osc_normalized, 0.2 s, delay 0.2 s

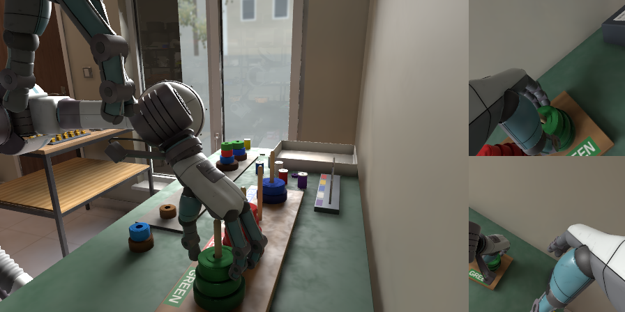R 784 -230 1214, 0 0 -100, 100 0 0, 119, tips 21 -14 152, 30 130 154, 6 130 155. L 882 -80 944, 0 0 -100, -99 17 0, 62, tips 22 -15 153, 30 -96 155, 6 -98 154. Base. Camera 1054 -468 1246, -32 90 -29, 94 33 -1

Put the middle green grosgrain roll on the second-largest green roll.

[0.000, 0.000, 0.000, 0.000, 0.000, 0.000, -1.00, 0.000, 0.000, 0.000, 0.000, 0.000, 0.000, 0.000, 0.000, 0.000, -0.002, 0.006, 0.076, 0.000, 0.000, 0.000, -0.16, 0.000, 0.032, 0.000, 0.000, -0.041, 0.000, 0.000, -0.034, 0.001, 0.000, 0.000, 0.000]
